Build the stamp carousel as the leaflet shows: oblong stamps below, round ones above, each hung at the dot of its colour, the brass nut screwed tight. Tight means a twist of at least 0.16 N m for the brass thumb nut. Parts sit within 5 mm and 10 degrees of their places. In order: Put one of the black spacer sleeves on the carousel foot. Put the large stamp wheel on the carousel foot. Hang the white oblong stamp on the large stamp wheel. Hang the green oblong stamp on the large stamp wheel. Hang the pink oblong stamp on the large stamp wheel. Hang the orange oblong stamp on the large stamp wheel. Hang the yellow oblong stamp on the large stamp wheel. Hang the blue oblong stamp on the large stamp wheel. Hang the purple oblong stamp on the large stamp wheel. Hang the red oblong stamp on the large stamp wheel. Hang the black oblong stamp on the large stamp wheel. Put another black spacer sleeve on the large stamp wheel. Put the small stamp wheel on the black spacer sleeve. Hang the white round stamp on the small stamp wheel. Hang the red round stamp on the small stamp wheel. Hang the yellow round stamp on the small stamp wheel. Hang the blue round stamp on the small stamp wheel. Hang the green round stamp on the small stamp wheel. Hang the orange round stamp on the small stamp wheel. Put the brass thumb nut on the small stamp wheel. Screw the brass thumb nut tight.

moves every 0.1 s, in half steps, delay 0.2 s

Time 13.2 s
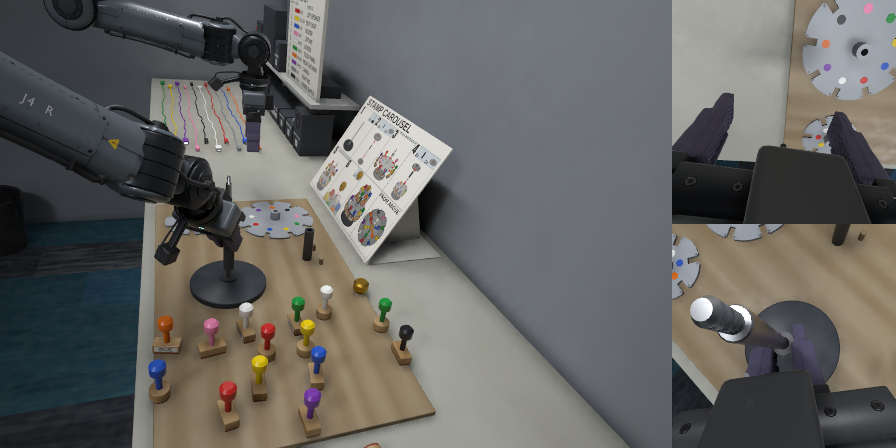C528 R465610428519578559595500469019e408511344 L459592520500600500521500402094e370524510

R502506500
hold
hold
hold
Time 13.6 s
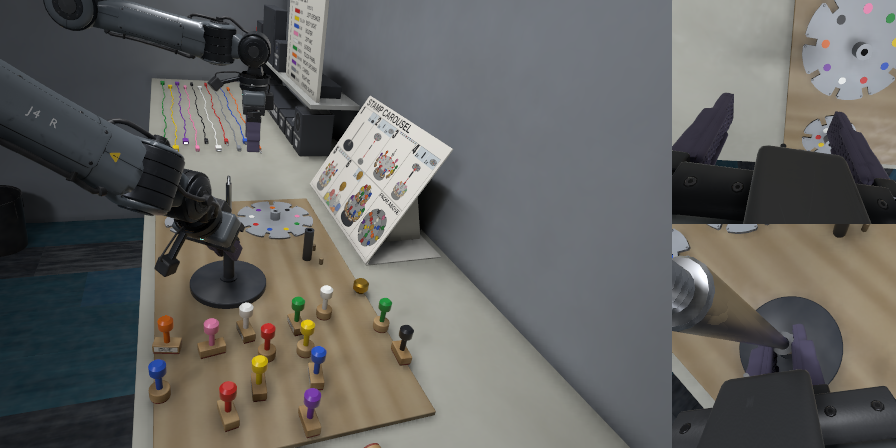C528 R465612428519578559595500469032e408512345 L459592520500600500521500402094e370524509

hold
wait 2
R498488494 L504500498500504496460
R495466484 L507502491501512492460
R492426470498500500500 L517508479503530480460
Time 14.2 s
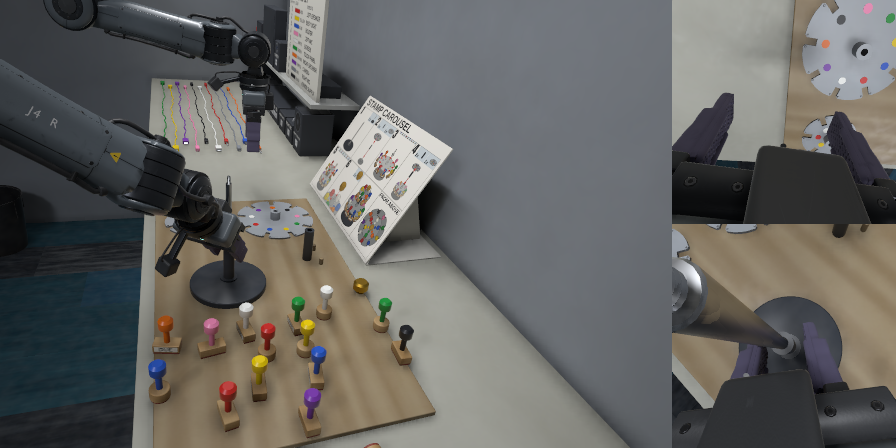C528 R465611428519578559595500469038e408511344 L460592520501600500520500402094e370524509

R491396461 L528516468502548466500
R502416450494500502500 L535534455497560456500
R520454440488500505500 L540550447492568450500e482494501
R539482421482500507500 L542558443484572449500e503502520
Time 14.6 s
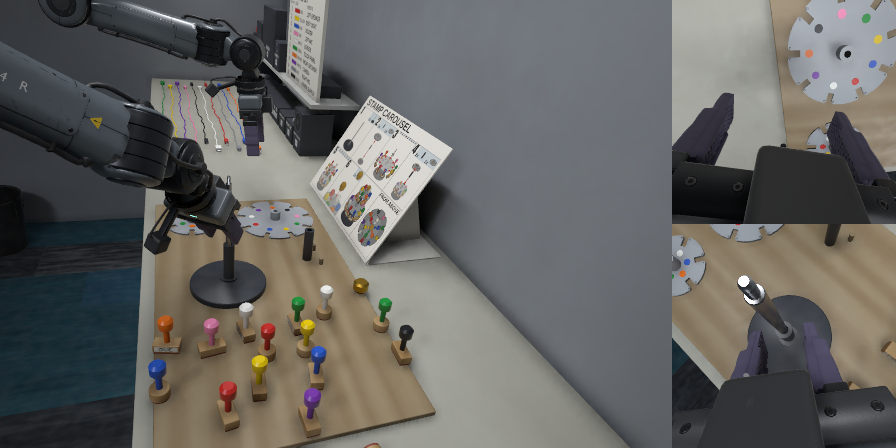C528 R464593419519580557595500469038e406500331 L465597513523597496487499401094e365522510

R547500398476500508500 L536562443479568453460
R554504384474500508500 L525560450480554465468
R556504382473500510500e548472477 L514554467484538477500
R556502382473500510500e549478485 L507538483489520487500
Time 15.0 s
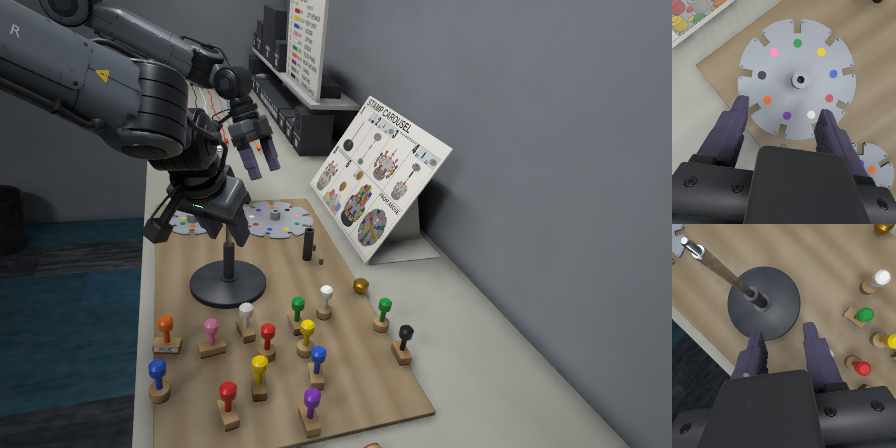C528 R472591401515588545595500469038e416492323 L472608503544585471445500417052e370524517

R556502382471500510500 L504522496496508494500
R554502380471500510500 L500512498
R554502380472500508500
R554502382472500508500
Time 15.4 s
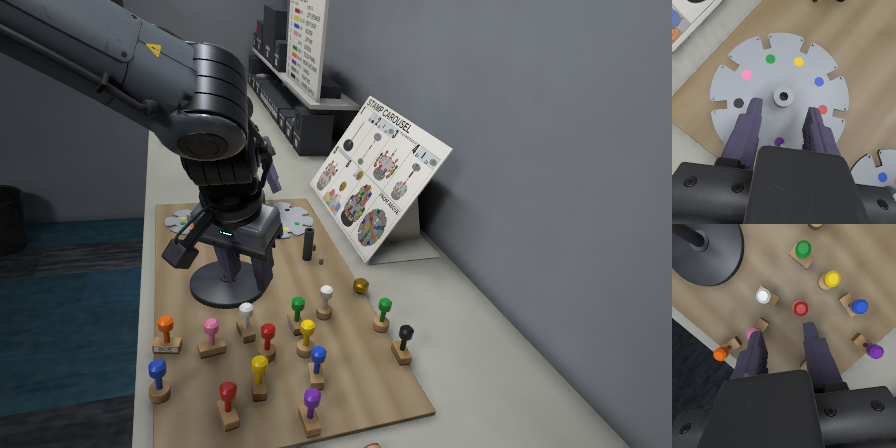C528 R486591372507597522595500469038e426487320 L474616499546579460434500425042e375525520

R550502390473500510500
R540500413478500508500
R528500440484500505500
R512502467
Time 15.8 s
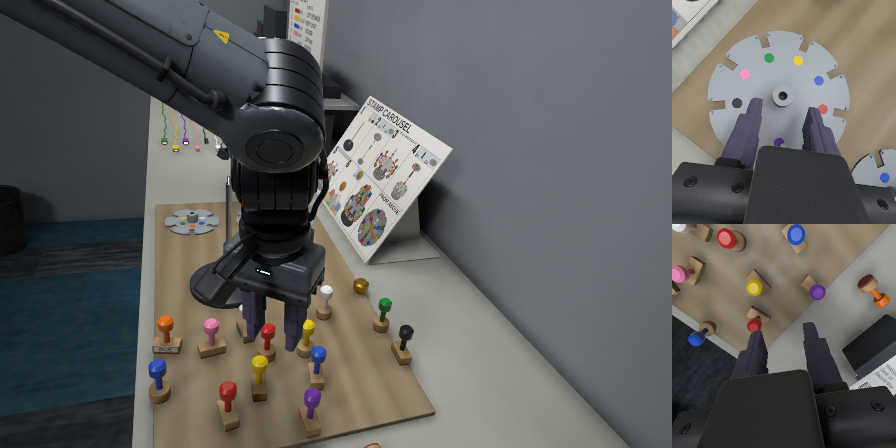C528 R497591348502600504595500468038e436486321 L474616499546579460434500425042e375525520

R505502490
R500500498498500500500
hold
hold
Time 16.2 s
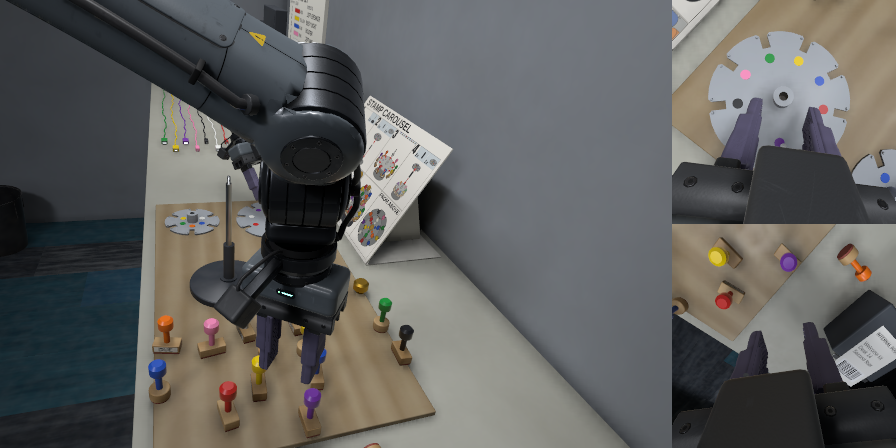C528 R499592343500600500595500468038e438486322 L474616499546579460434500425042e375525520

hold
hold
L510512493
L517526487498500500500
L527538478
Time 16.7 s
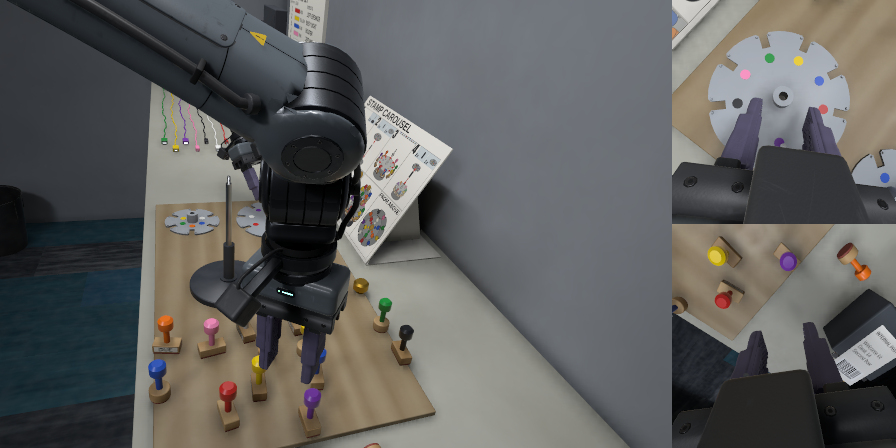C528 R499592344500600500595500469038e438486322 L474617499546579460434500425042e376525519

L528546476
L519532485
L508514493502500500460
L500506498502500500460
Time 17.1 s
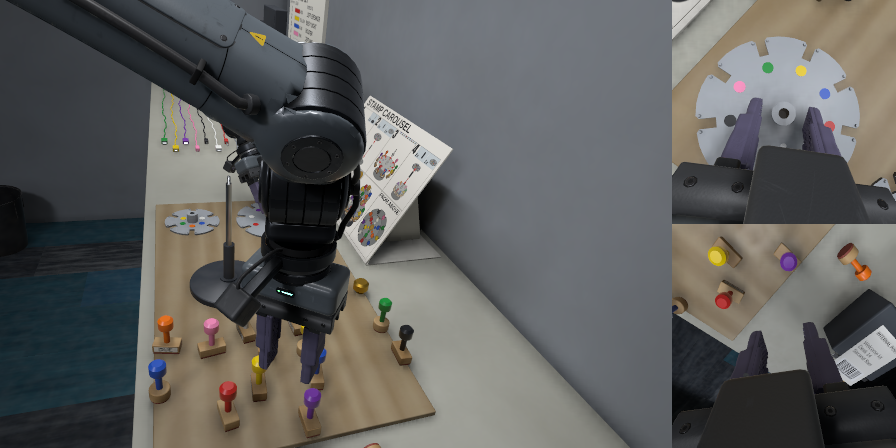C528 R499592344500600500595500468038e438486322 L480625494546578459434500425042e386526518

L500502498500500500460
L502500500500500500465
hold
hold
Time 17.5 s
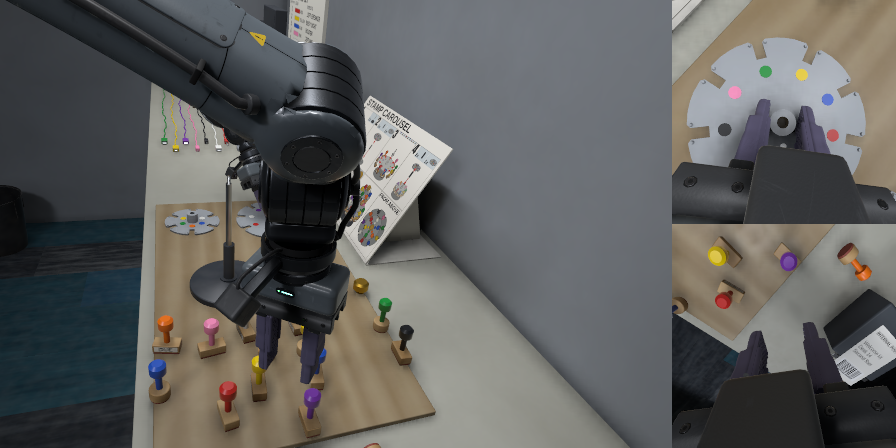C528 R499592344500600500595500468038e438486322 L480626494546579459434500425024e386527518

hold
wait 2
L500488500
L500470500
L500434500
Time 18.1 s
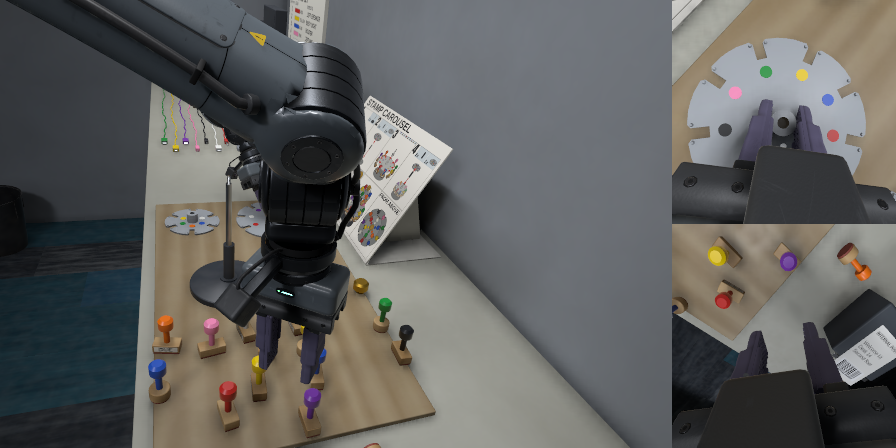C528 R499592344500600500595500468038e438486322 L480624494546579460434500425023e386526518

L500400500
L500380494e449490490
L497376482498504500500e457492485
L492374450498510500500
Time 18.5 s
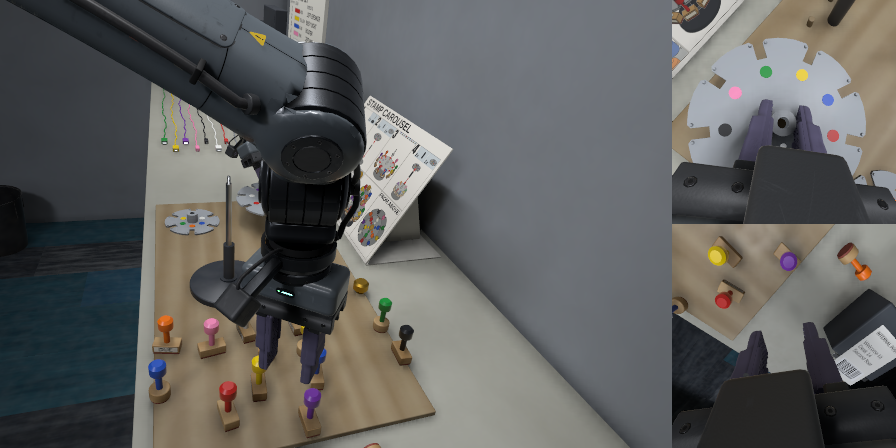C528 R499592344500600500595500469038e438486322 L479602493546579460434500425023e375525517

L486374421498514498500
L480382393498518498500
L477396377500522500500
L477428371500524500500e507500457
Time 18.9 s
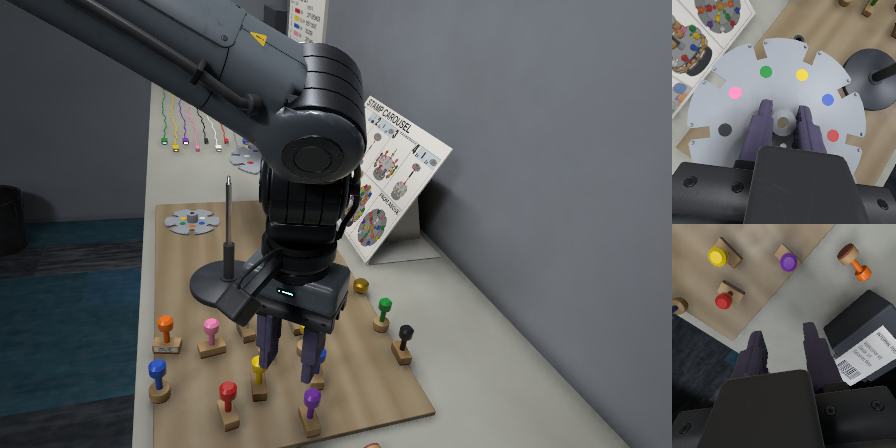C528 R499592344500600500595500468038e438486322 L476576475541579455426500433023e369524512

L477462371498524500500e507500461
L475484369498524500500e510500473
L473494374498524500500e515502485
L476498381498522498500e519504489
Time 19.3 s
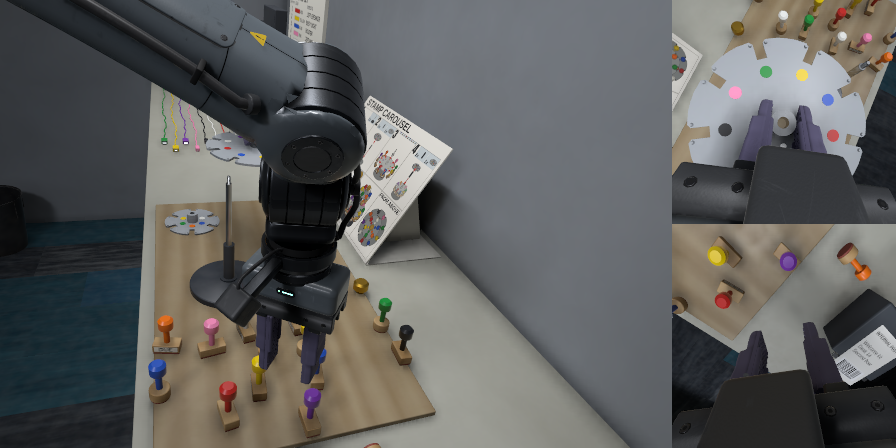C528 R499592344500600500595500468038e438486322 L470568446532579448415500448023e371524504

L479498395500520498500
L483498427500514500500
L491498459500508500500
L495498482
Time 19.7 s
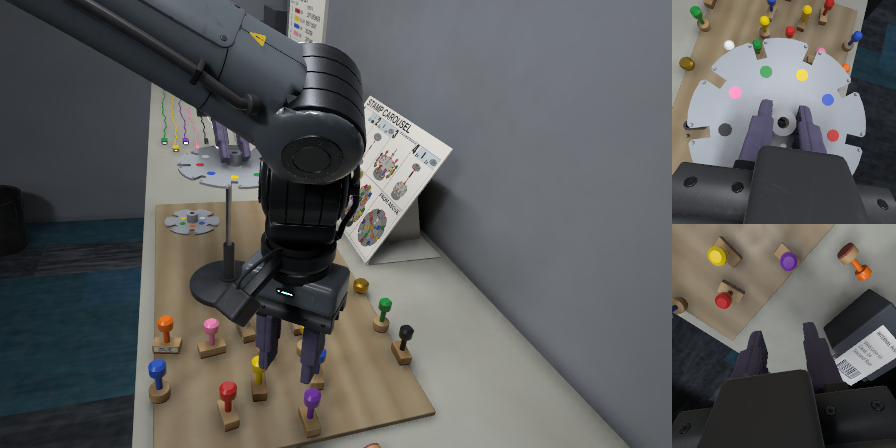C528 R499592344500600500595500468038e438486322 L466568428526579444409500458023e376525502

hold
hold
hold
L500502500
L502504500
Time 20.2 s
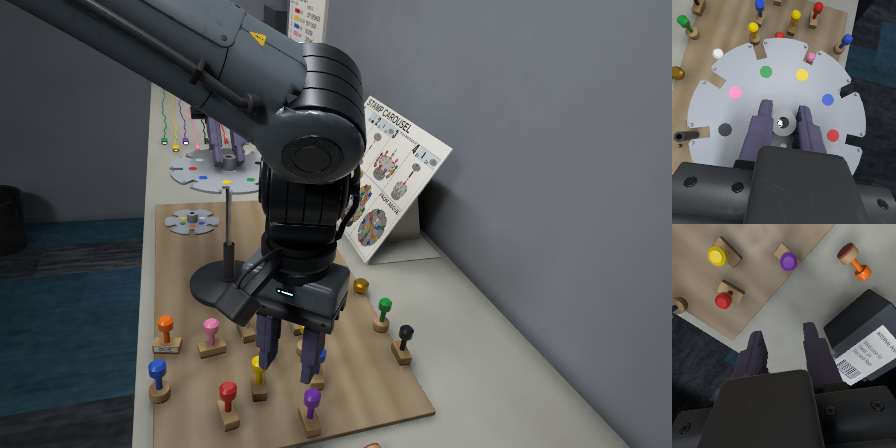C528 R499592344500600500595500468038e438486322 L466568425525579444408500460023e377525502

L502506500
L500508500
L500510500
L500510500
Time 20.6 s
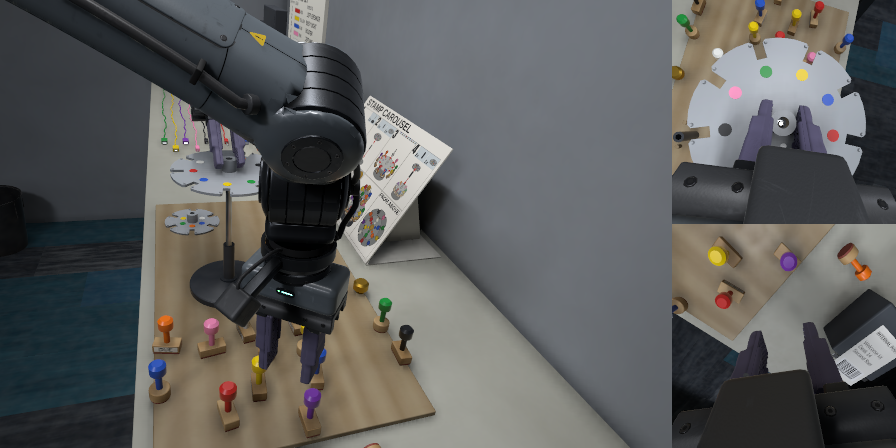C528 R499592344500600500595500468038e438486322 L466570425525579444408500460023e377525503

L500510500
L500510500
L500508500
L500508500
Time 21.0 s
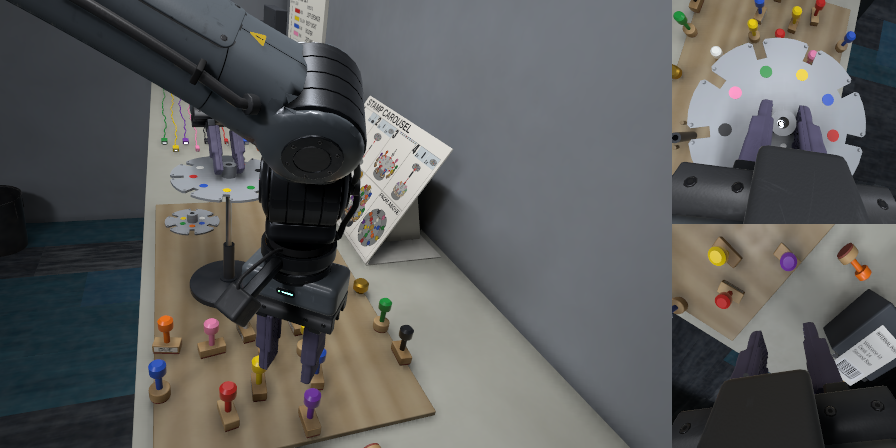C528 R499592344500600500595500468038e438486322 L466572425525579444408500460023e377525504

L500510500
L500510500
L500506500
L500502500
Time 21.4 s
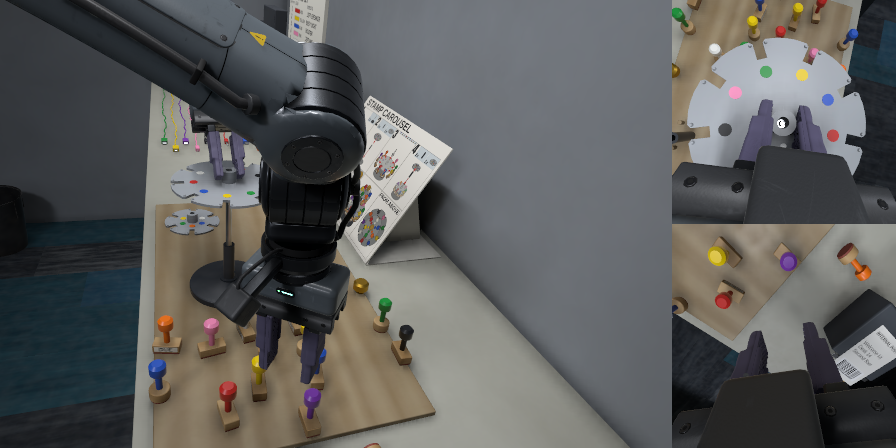C528 R499592344500600500595500468038e438486322 L466575425525579444408500460023e378525504

hold
L500500500
hold
hold
hold
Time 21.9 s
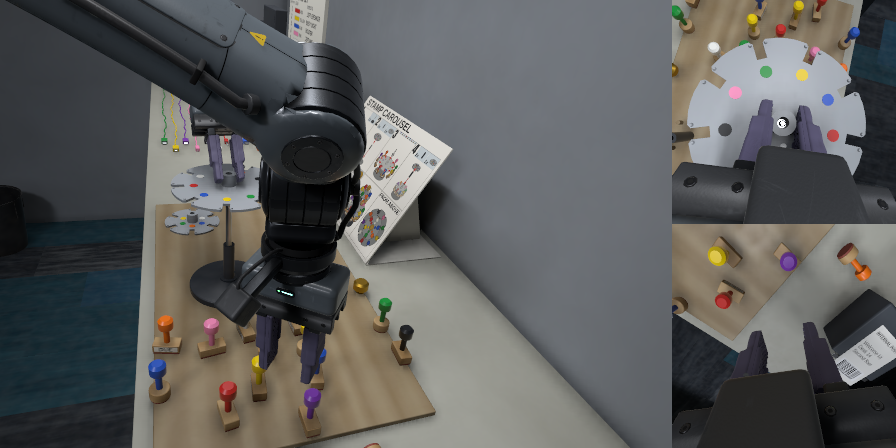C528 R499592344500600500595500468038e438486322 L466575425525579444409500460023e378525504

L500506500
L500516500
L500536500
L500554500
L500564500
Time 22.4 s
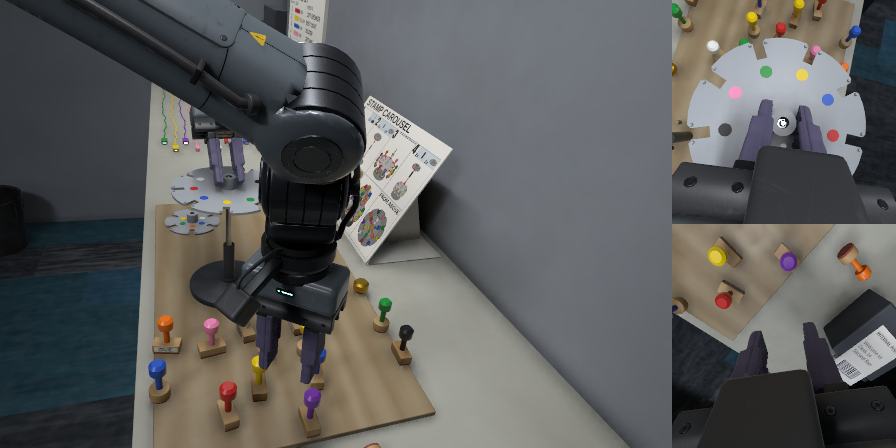C528 R499592344500600500595500468038e438486322 L466578425525579444409500460023e379526505

L500566500e514502497
L500566500e516500493
L500562500e518502497
L500548500e516502497
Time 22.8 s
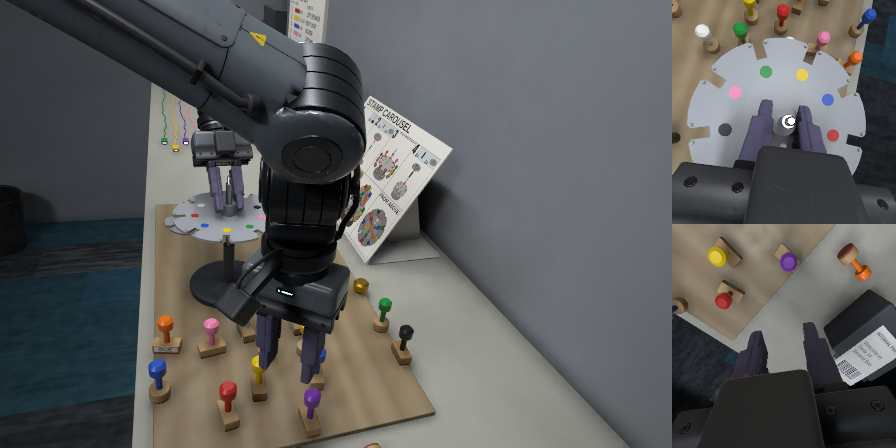C528 R499592344500600500595500468038e438486322 L466593425525579444408500460023e382526506

L500532500500500500519
L502518500
L502510500
L500504500
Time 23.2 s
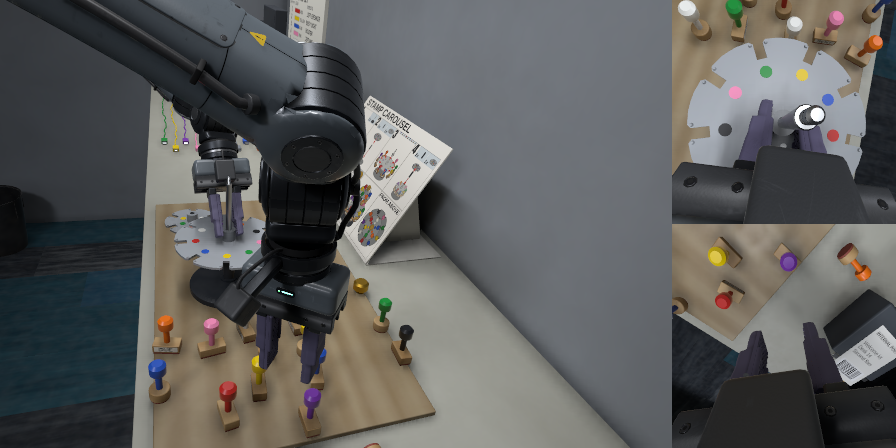C528 R499592344500600500595500468038e438486322 L466603425525579444408500460027e385526505

hold
hold
hold
hold
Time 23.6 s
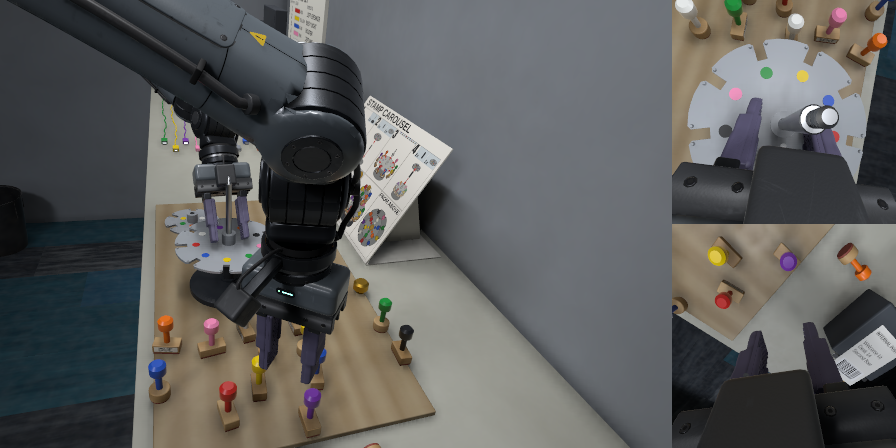C528 R499592344500600500595500468038e438486322 L466604425525579444408500460042e385526505

R498500506500496500496 L496486506
R493502519500490500500 L493470515
R481504547500478500500 L488450529
R471508574500464500500 L483438539
R463516595500454500500 L474456552506502504500
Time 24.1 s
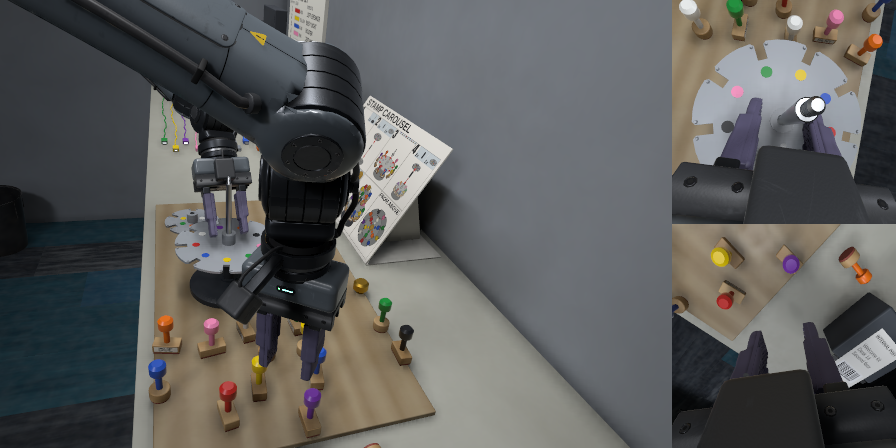C528 R497592349500600500597500477034e437487322 L465597428525579444409500460042e381526508

R457524607500446500500 L466482563513500507500
R456532613500444500500 L454498583519500509500
R456540613500444500500 L441504602523500510500e449484548
R458542609500446500500 L436504615525500512500e447480548
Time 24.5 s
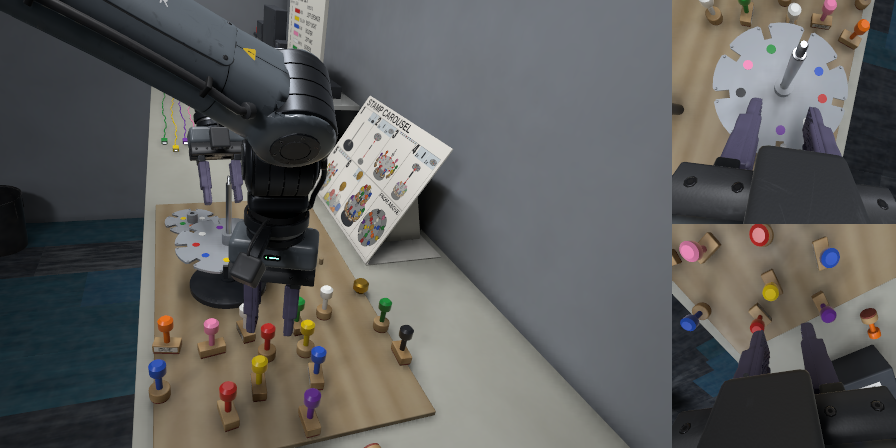C528 R488597371500600500599500516034e438494327 L457591443521584451408500460042e372524516

R463540597500452500500 L436504615527502512500e451478550
R473532572500464500500 L438504615527502512500e453474549
R481524545500478500500 L436504617527500512500e455472547
R491514521502490500500 L434504615529500512500e455468547
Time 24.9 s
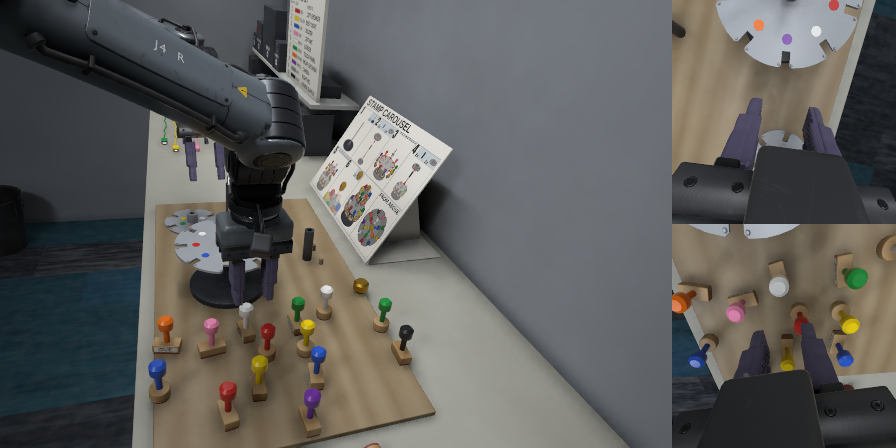C528 R480605391500600500588500548034e439504337 L445591465515593466408500460042e361519527

R496508506 L434504615529500512500e459466547
R500502498500500500500 L438504613527500512500e465464545
L443504606525500512500e469464542
L454502581519500509500e478470536
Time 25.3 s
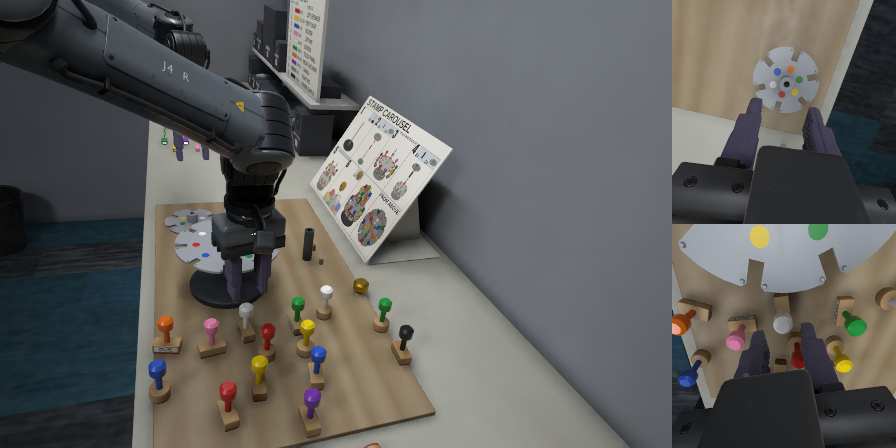C528 R479608395500600500584500554034e439505338 L429592494505599489408500460042e351511538

L468500554512500505500
R500500500 L484500529508500503500
hold
L500502500
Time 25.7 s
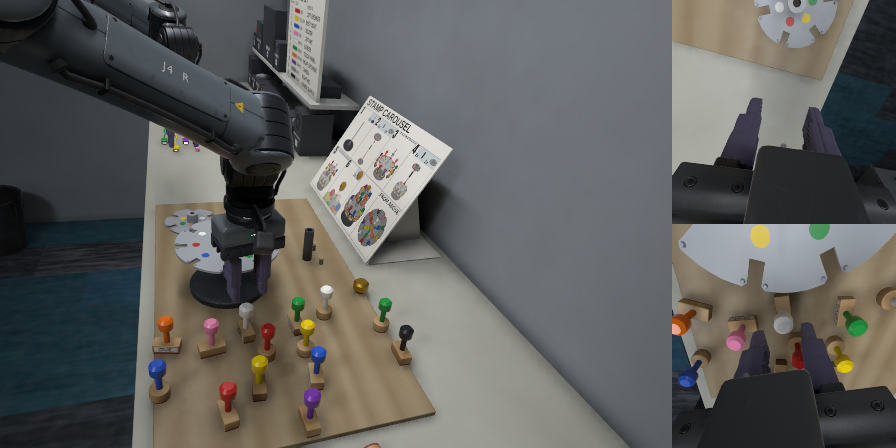C528 R479608395500600500584500554034e439505338 L421592507500600499408500460042e348506544

hold
L500500500
hold
R500502500
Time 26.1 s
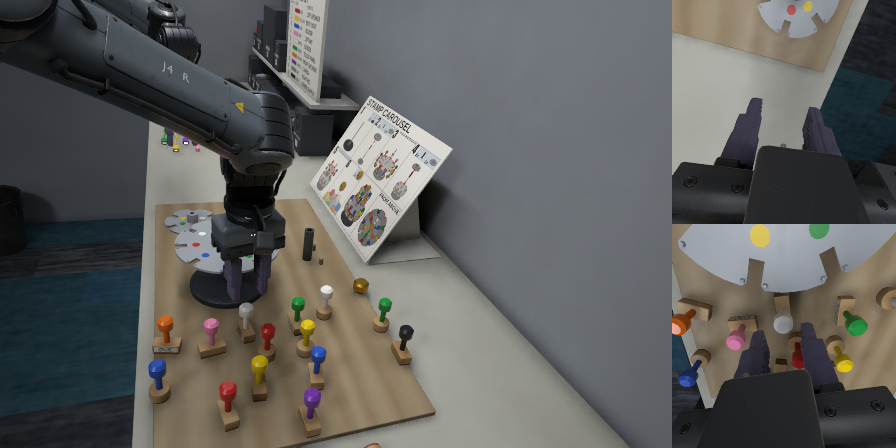C528 R479608395500600500584500554034e439505338 L421592507500600500408500460042e348506544

R500516498
R498532498
R498540500
R500542500500500500466
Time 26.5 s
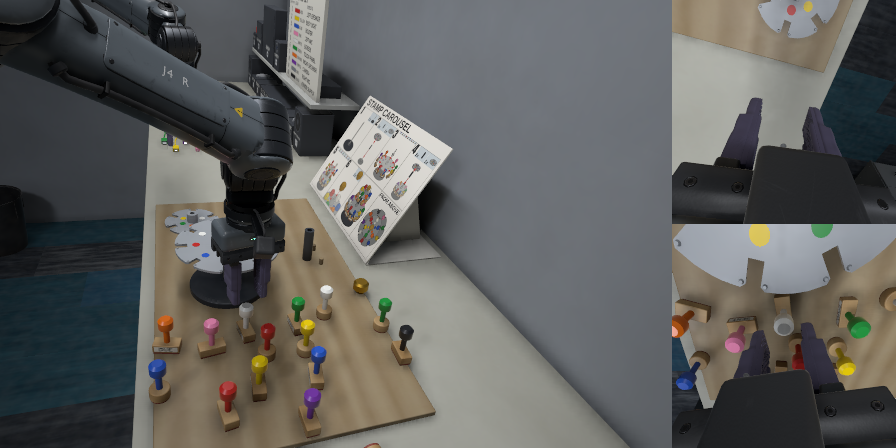C528 R478612395500600500584500554034e439506339 L421592507500600500408500460042e348506544

R502528500
R502510502
hold
hold
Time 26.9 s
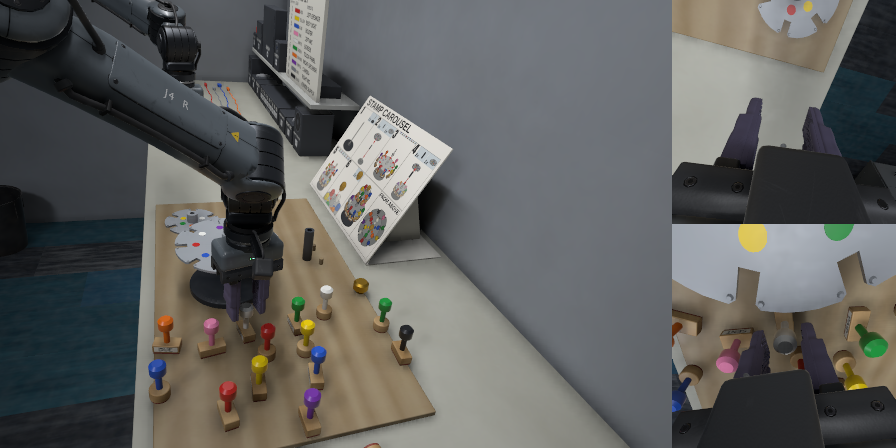C528 R479618395500600500584500554034e439508342 L421592507500600500408500460042e348506544

hold
R500500500
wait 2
R500488500
R500470500
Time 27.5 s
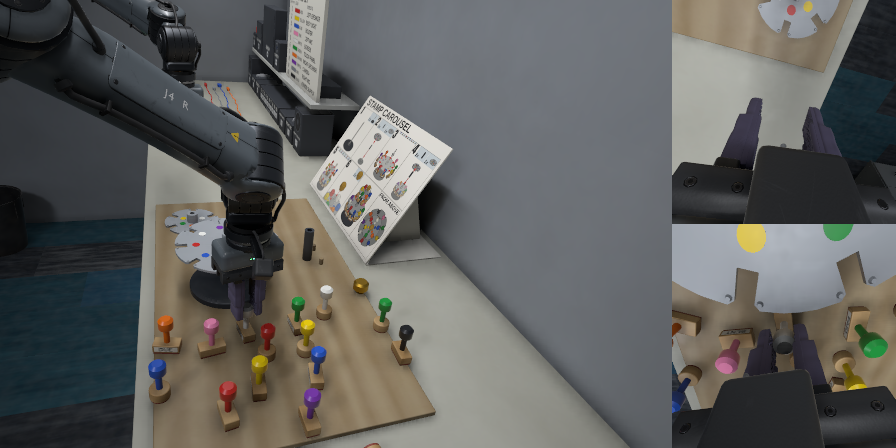C528 R479618395500600500584500554021e439508342 L421592507500600500408500460042e348506544

R500434498
R500406500
R498402498
R494418498
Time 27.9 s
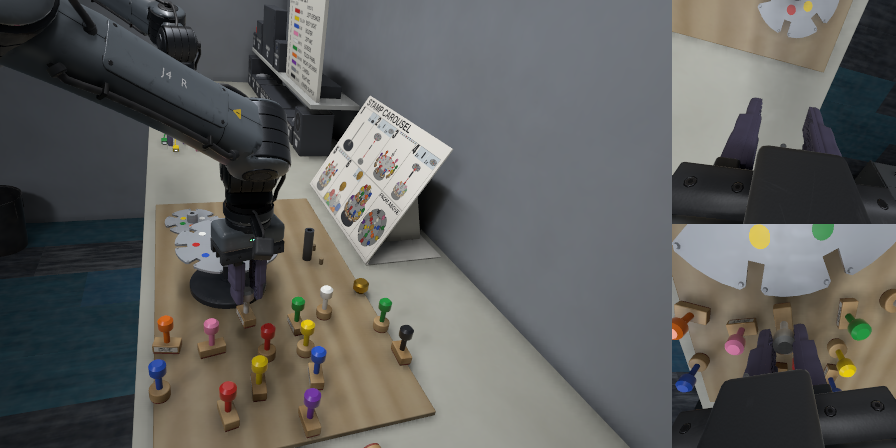C528 R479601395500600500584500554021e439504337 L421592507500600500408500460042e348506544

R476450502500508500500
R452480507500518500500
R419496512500528502500
R395500517500536500500
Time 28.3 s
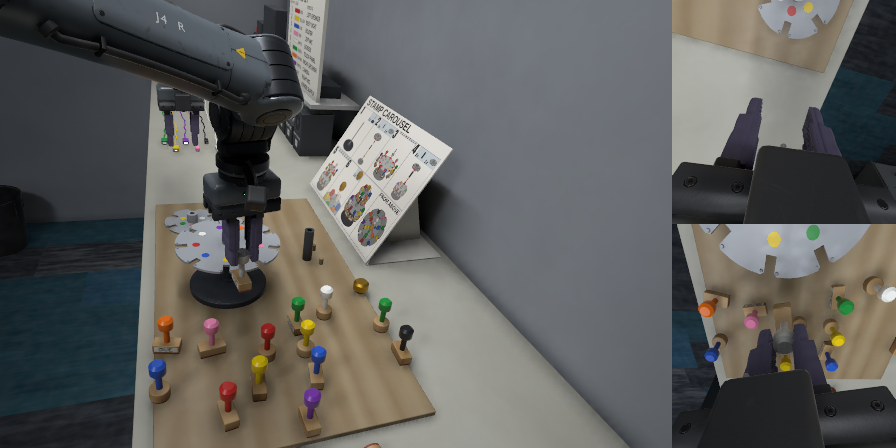C528 R473592395500600500588500548021e437500333 L421592507500600500408500460042e348506544

R386502530500542500500e431504493
R387500548500544500500e428514505
R401500571500544500500
R418500590500542500500
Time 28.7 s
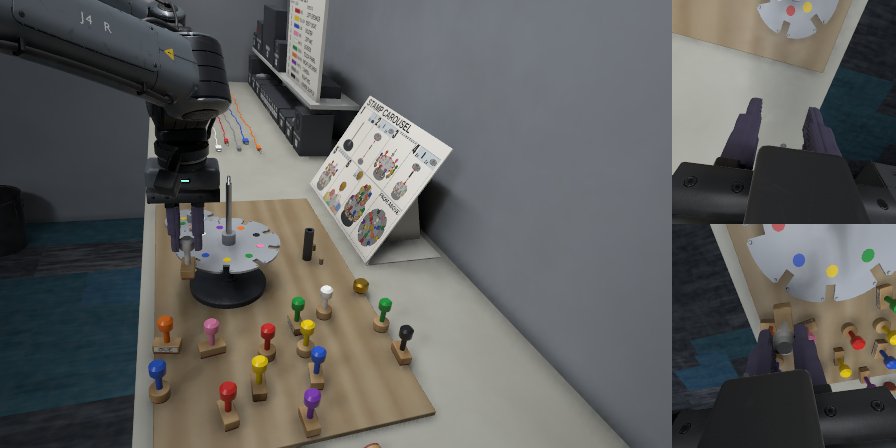C528 R449592402500600500598500519021e423501331 L421592507500600500408500460042e348506544

R443500606500542500500
R466500615502542500500
R489500605502538500500
R506500584500530500500
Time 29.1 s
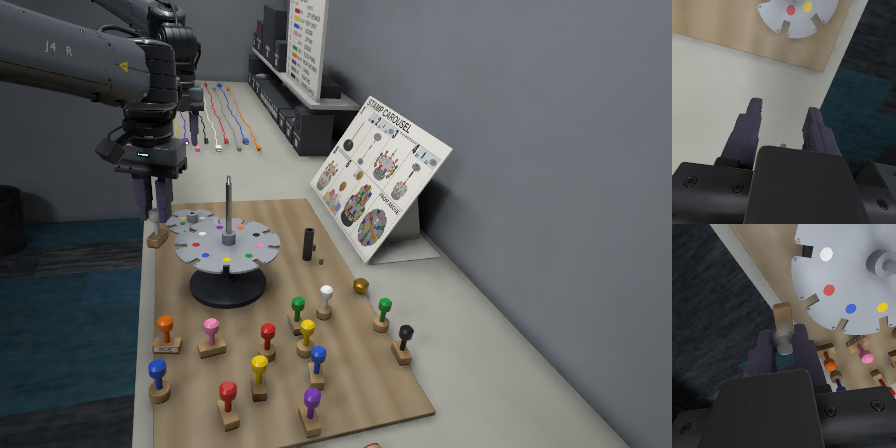C528 R435592428500600500599500483021e413513345 L421592507500600500408500460042e348506544

R510504551500518500500
R508510524500508500500
R504530506
R502544502
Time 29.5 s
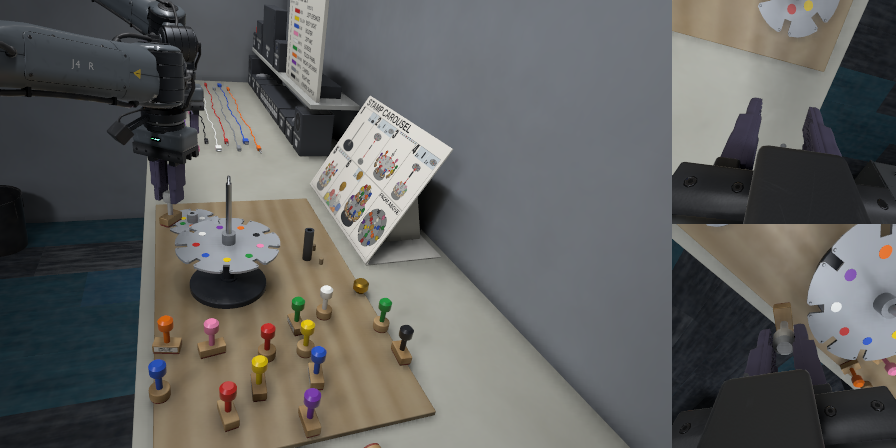C528 R437593437500600500596500471021e412519356 L421592507500600500408500460042e348506544

R502532500
R500514498
hold
R500502500
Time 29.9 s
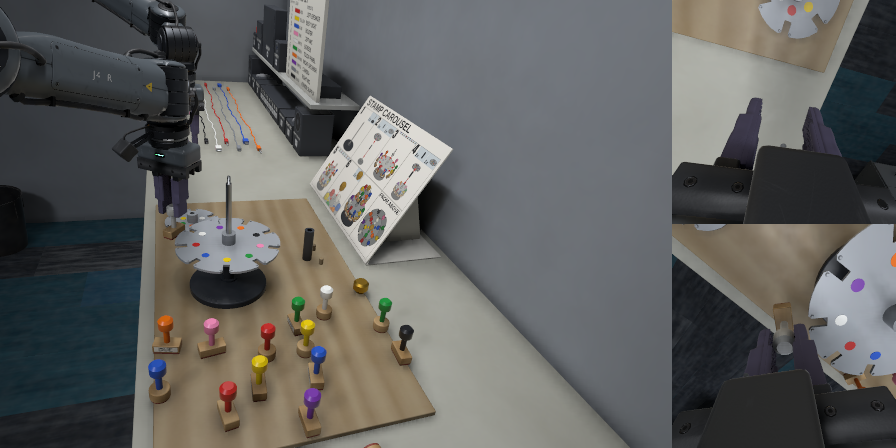C528 R437600437500600500596500471021e418519356 L421592507500600500408500460042e348506544

hold
hold
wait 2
R504500500
R512502497
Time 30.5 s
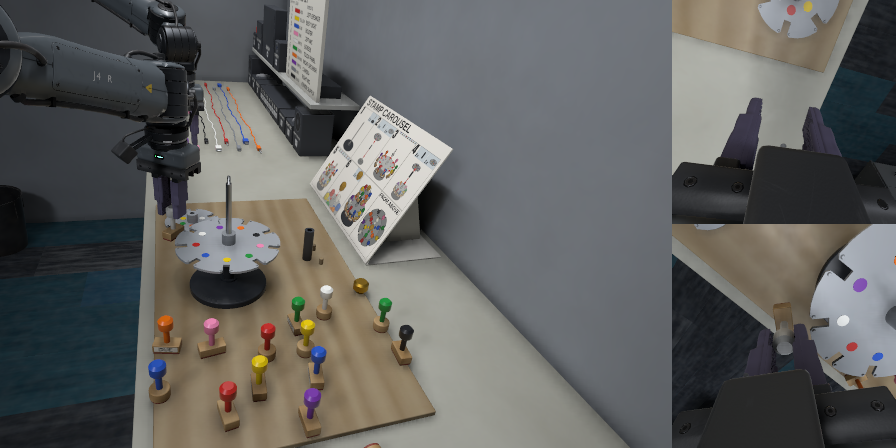C528 R437600437500600500596500471021e419519356 L421592507500600500408500460042e348506544

R522506492
R531510488
R535510487
R533510488
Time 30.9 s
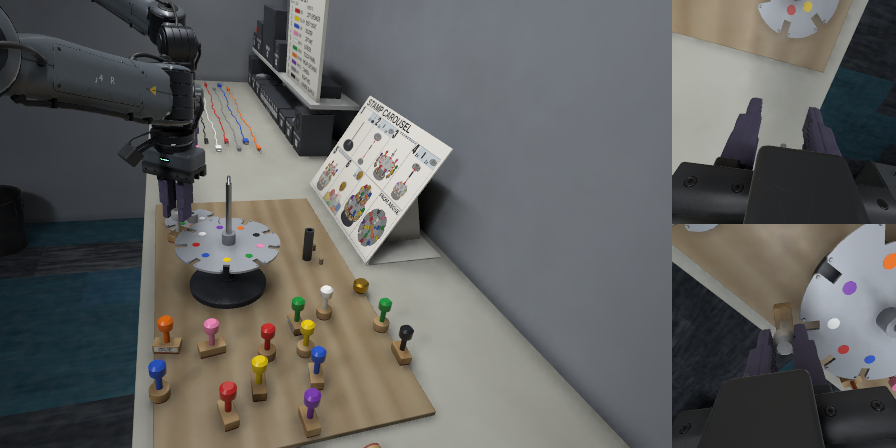C528 R441602436500600500596500471021e418519356 L421592507500600500408500460042e348506544

R523512490
R514512495500500500513
R506508498
R502506500
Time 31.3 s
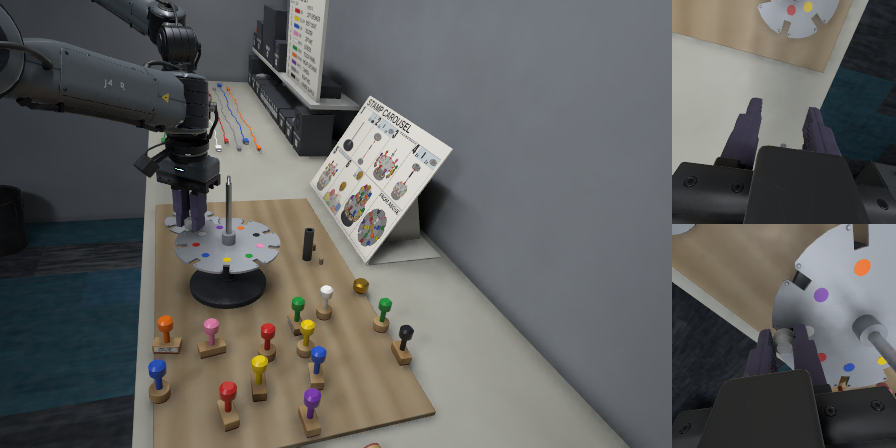C528 R447604434500600500596500471021e419519357 L421592507500600500408500460042e348506544

hold
hold
hold
hold
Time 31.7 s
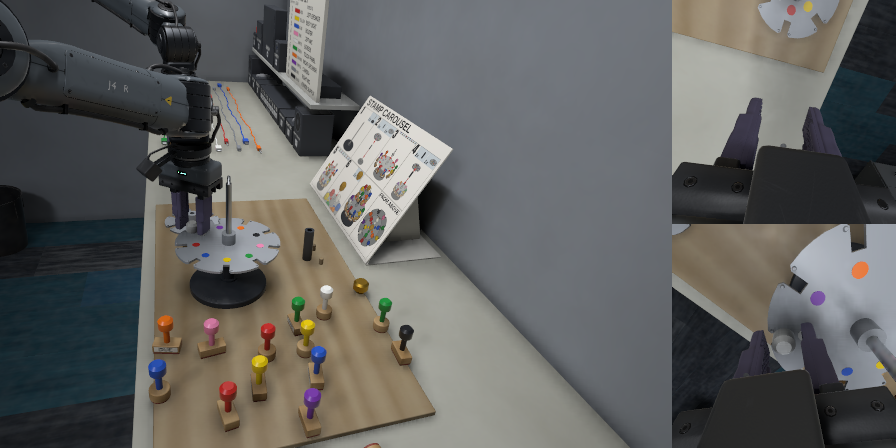C528 R447605434500600500596500471034e420519357 L421592507500600500408500460042e348506544

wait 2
R500484498
R498470498
R492470495500506500500
R485478485500516500500
R479488453500536500500
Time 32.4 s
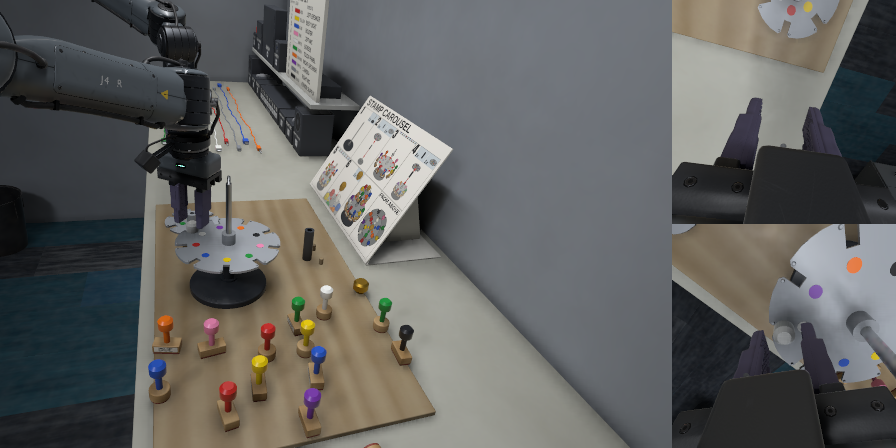C528 R446600433500600500595500469034e415519357 L421592507500600500408500460042e348506544

R481496423500556500500
R509500401500572500500
R547500398500582498500e425476485
R580500416500584498500e427506543
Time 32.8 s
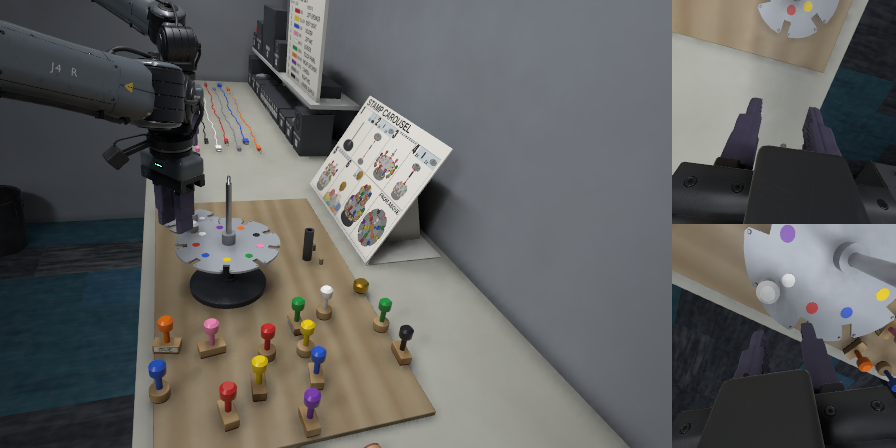C528 R444598418500600500576500435034e405512346 L421592507500600500408500460042e348506544

R604498437500584500500e447536598
R616500464500584500500e485554631
R623500485498584500500e527556630
R626500495498584500500e560546612
